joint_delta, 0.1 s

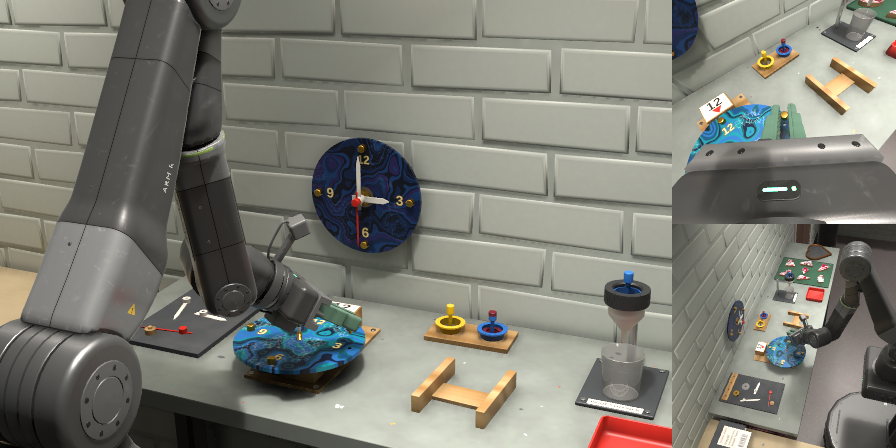R joints -1 43 123 -134 45 -12, 547 -59 92, 66 -50 -57, -60 -80 0, 11. Torso joints 482. Base. Camera -513 -598 649, 84 44 -33, 45 -89 -4

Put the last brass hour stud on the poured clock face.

R500505499497503505497
